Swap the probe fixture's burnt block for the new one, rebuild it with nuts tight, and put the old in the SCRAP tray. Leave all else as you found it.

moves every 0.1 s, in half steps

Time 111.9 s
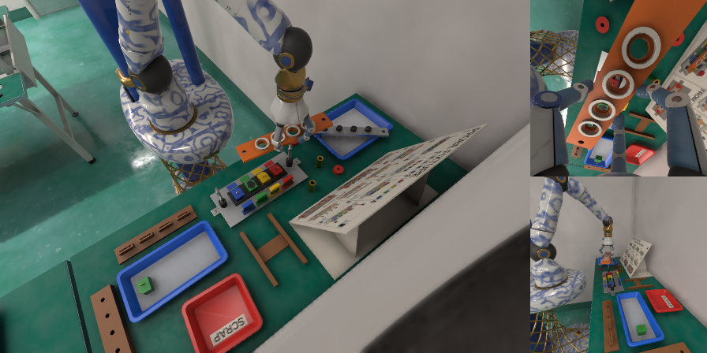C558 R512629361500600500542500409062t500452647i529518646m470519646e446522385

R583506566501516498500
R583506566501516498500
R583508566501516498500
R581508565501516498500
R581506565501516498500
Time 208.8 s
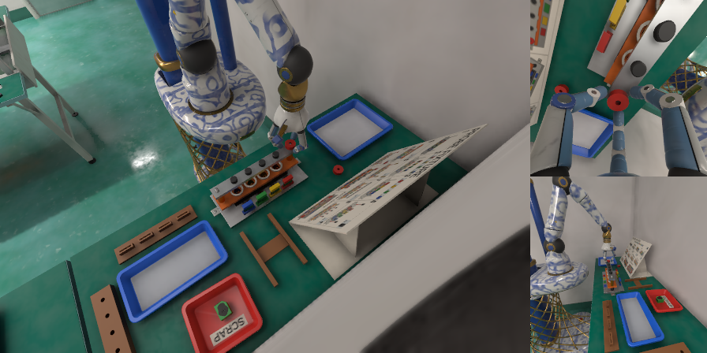C558 R512639363500600500443500582038t500473646i523513646m477513647e464521397

Rt500512500i491495500m511494500
Rt500503500i498499500m502499499
Rt500503497i497498497m506496496
Rt500507495i491495494m511493493
Rt500506496i493496496m509494495
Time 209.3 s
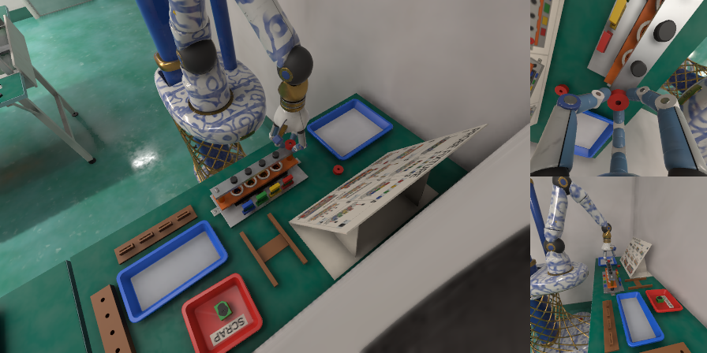C558 R512639363500600500443500582026t500479646i518510645m482511646e464521397

hold
R500498500500524500500
R500498500500568500500
R498498499498600501500
R500498500499610502500
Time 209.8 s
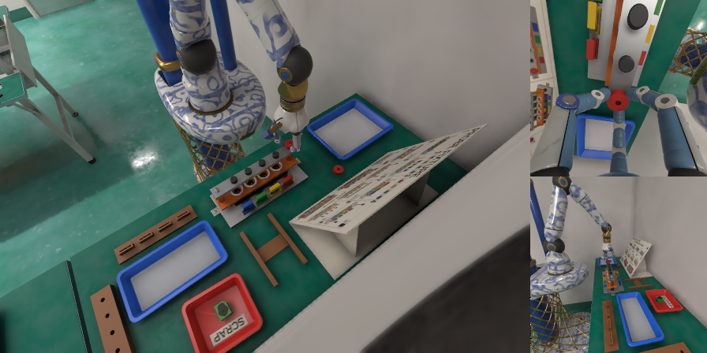C558 R512640363500600500483500599026t500479646i518510645m482511646e465521398

R500498500500612500500t500508497i492496497m510492495
R498498499500610500500t500509497i491495496m511491494
R498498499499610502500t500509496i490494495
R498498499499610502500
R498498499499610502500
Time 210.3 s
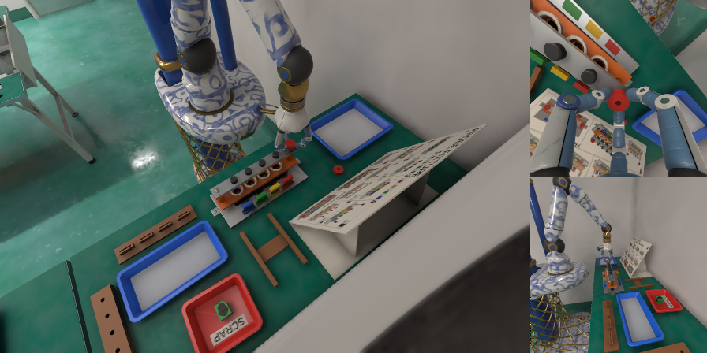C558 R512640363500600500577500564026t500479646i518510645m482511646e466521400

R498498499499610502500
R498498499500612500500
R498498499500612500500
R498498499499610502500
R498498499499610502500m511490493
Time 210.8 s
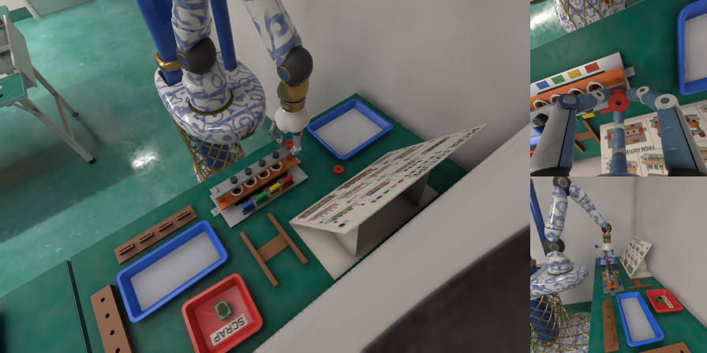C558 R512640363500600500594500466026t500479646i518510645m482511646e468521402

R498498499500610500500
R498498501500610500500
R498498501499610502500
R499498502499612502500i489495495m510490494
R499498502500612500500
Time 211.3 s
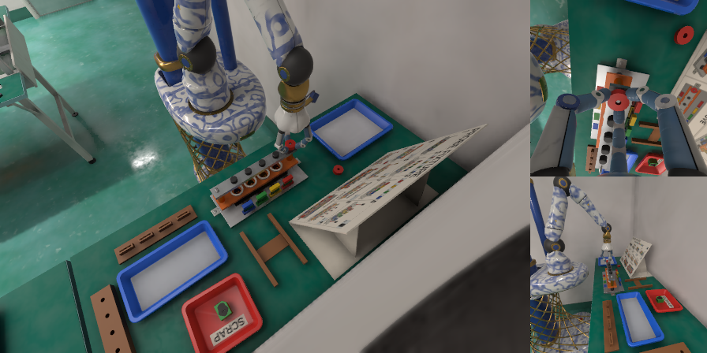C558 R512640363500600500517500401025t500479646i518510645m482511646e470521404

R499498502500610500500
R499498502499610502500e513500514
R500498500499610502500
R500498500500610500500
R500498500500610500500
